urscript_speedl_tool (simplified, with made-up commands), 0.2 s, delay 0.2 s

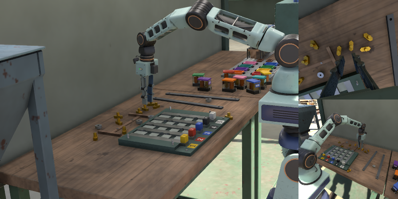R -45 592 2015, -5 100 4, 59 0 81, 29. Base. Camera 1539, -2 28 96, 100 6 0

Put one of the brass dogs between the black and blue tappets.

speedl(in_tool([0.032, 0.023, 0.026, 0.00, 0.00, 0.00]), a=5)
rq_move(201)
set_base([0.000, 0.000, 0.00])
